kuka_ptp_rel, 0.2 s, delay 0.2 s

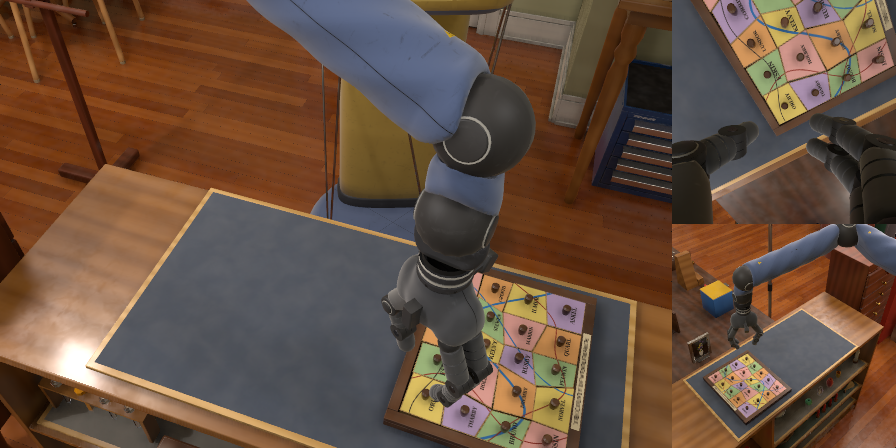R joints 103 16 -116 75 -71 17 113, 914 -73 936, 0 0 -100, 81 58 0, 54, tips 0 -40 177, 15 37 178, -15 37 178. Torso joints 705. Base. Camera 1330 -194 1646, -68 1 -74, 1 100 0

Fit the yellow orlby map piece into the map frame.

PTP_REL {A1 1.09, A2 -0.13, A3 0.02, A4 -0.09, A5 -0.63, A6 0.98, A7 -0.17}
GRIP(79.8)
